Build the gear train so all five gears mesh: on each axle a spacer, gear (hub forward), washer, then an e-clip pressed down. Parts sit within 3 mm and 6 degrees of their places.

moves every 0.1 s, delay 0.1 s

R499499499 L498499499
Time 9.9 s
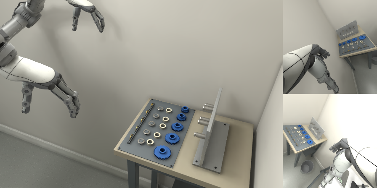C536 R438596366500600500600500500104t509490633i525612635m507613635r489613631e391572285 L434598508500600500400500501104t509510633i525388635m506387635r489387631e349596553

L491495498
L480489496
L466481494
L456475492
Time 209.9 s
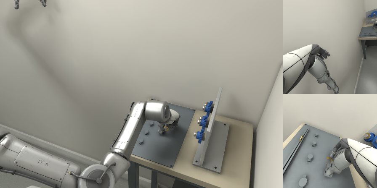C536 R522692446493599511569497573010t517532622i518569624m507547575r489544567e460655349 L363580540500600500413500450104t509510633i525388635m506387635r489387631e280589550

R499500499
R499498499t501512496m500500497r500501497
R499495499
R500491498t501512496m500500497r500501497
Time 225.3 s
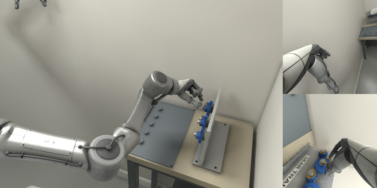C536 R557653444580552469536500593010t517532623i519569624m507548568r489547560e468638359 L363580540500600500413500450104t509510633i525388635m506387635r489387631e280589551

R508499495
R506499496
R503500497
R501502497
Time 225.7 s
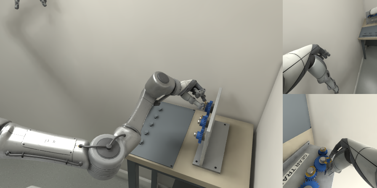C536 R559652443580550467538500592010t517533623i518569624m507548568r489547560e468638360 L363580540500600500413500450104t509510633i525388635m506387635r489387631e280589551

R500504498
R500506499
R499506499
R499507499t501508497i501492496
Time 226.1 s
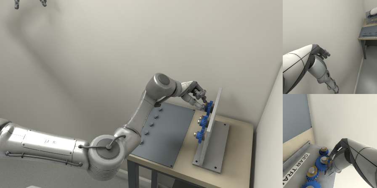C536 R560654442580550467538500592010t517533623i518569624m507548568r489547560e468639360 L363580540500600500413500450104t509510633i525388635m506387635r489387631e280590551

R499505499t501505498i501495498
R500503498r500499501
R500501498m500500501
hold
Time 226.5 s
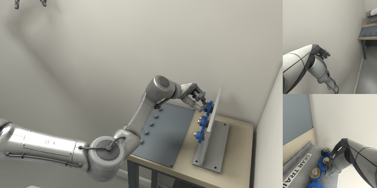C536 R560656442580550467538500592010t517533622i518569624m507548568r489547560e467640360 L363580540500600500413500450104t509510633i525388635m506387635r489387631e280589551

hold
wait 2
Rt501504499i501496498r500500501
R500500499t500501500i500499500r500500501
Rt500499500i500501500r500500499
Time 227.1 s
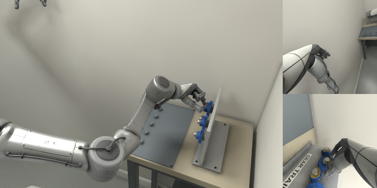C536 R560657442580550467538500592010t517533622i518569624m507548569r489546561e467640360 L363580540500600500413500450104t509510633i525388635m506387635r489387631e280589551

Rr500500499
R499500499t500499500i500502500
R497499499t500498500
R494499501t499496500i499503500m500499503r500499503
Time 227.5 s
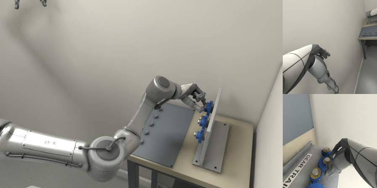C536 R560657442580550467538500592012t517532622i518570624m507548569r489546561e467640360 L363580540500600500413500450104t509510633i525388635m506387635r489387631e280589551

R490499502t499494500i499506500m500499506r500499506
R483501503501500500500m500500507r500498507
R478503503m500500506r500499506
R469506502501500501500m500500505r500499504
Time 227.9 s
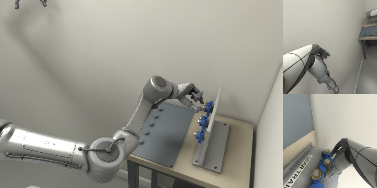C536 R556657443580551467538500592019t516526622i517576624m507547575r489544566e467642360 L363580540500600500413500450104t509510633i525388635m506387635r489387631e280589551

R461510501r500500503
R453513500500500502500e494514489
R448516500500500502500r500500501e493516489
R444518499501500502500e492518490
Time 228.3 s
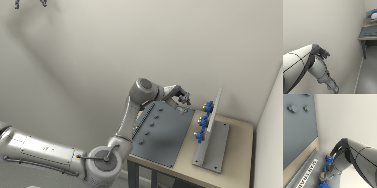C536 R541661445579552468538499593021t516525622i517577624m507547580r489544571e465647355 L363580540500600500413500450104t509510633i525388635m506387635r489387631e280589551

R441521499501500502500
R441522498
R441523498500500502500
R444522498
